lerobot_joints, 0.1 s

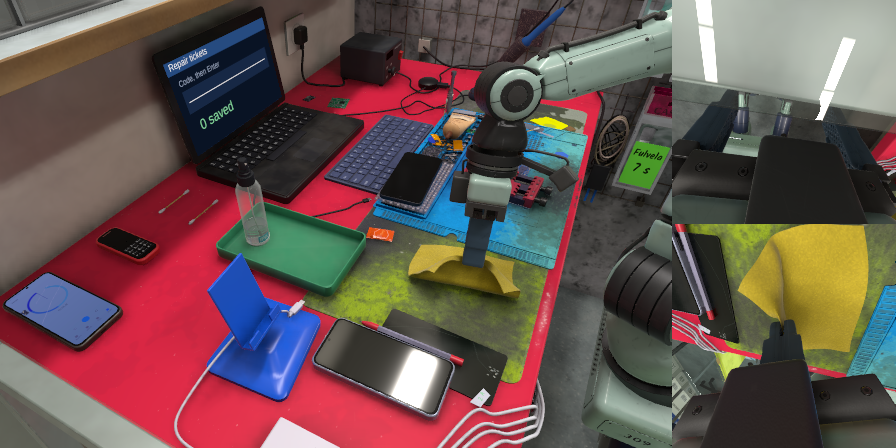R joints 28 -50 -33 125 -7 69 16, 1 -411 63, 29 6 -95, -94 -19 -30, 3. L joints -45 28 -3 66 -23 90 41, 361 -41 97, 0 0 -100, 0 -100 0, 94. Torso joints 60. Camera 509 -347 522, -67 -37 -64, -47 88 -2
{"right_j1.pos": 27.9, "right_j2.pos": -49.7, "right_j3.pos": -32.5, "right_j4.pos": 125.2, "right_j5.pos": -7.4, "right_j6.pos": 68.9, "right_j7.pos": 16.2, "right_grip.pos": 3, "left_j1.pos": -45.1, "left_j2.pos": 28.2, "left_j3.pos": -2.8, "left_j4.pos": 65.5, "left_j5.pos": -22.5, "left_j6.pos": 89.6, "left_j7.pos": 41.0, "left_grip.pos": 100, "t1.pos": 59.9}

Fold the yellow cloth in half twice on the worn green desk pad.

{"right_j1.pos": 21.6, "right_j2.pos": -55.5, "right_j3.pos": -44.6, "right_j4.pos": 124.4, "right_j5.pos": -7.4, "right_j6.pos": 69.7, "right_j7.pos": 7.0, "right_grip.pos": 4, "left_j1.pos": -45.1, "left_j2.pos": 28.2, "left_j3.pos": -2.8, "left_j4.pos": 65.6, "left_j5.pos": -22.6, "left_j6.pos": 89.6, "left_j7.pos": 41.0, "left_grip.pos": 100, "t1.pos": 59.8}
